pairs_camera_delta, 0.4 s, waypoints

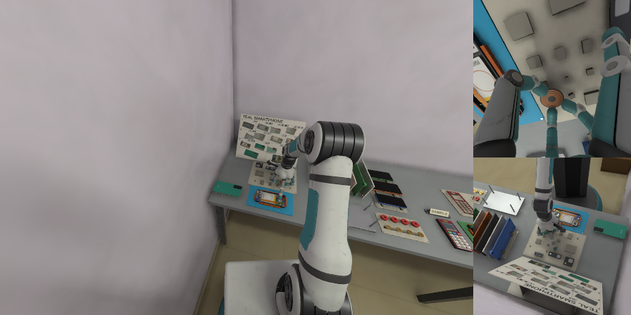R 265 151 941, 0 72 69, 100 -4 4, 32, tips 0 -24 132, 106 -34 135, 14 19 133, -14 20 132, -106 -35 135. Base. Camera 780, 0 -73 -69

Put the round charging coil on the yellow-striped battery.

position x=-75 y=+52 z=-55 rotation rx=+0.2 ry=+11.2 rz=+11.3 grip=-2 thumb thumb_x=+0 thumb_y=+1 thumb_z=-1 index index_x=+0 index_y=+0 index_z=+0 middle middle_x=-1 middle_y=-1 middle_z=+0 ring ring_x=+1 ring_y=+0 ring_z=+0 little little_x=-3 little_y=-1 little_z=-3 | base forward=+0 left=+0 turn_left=+0.0
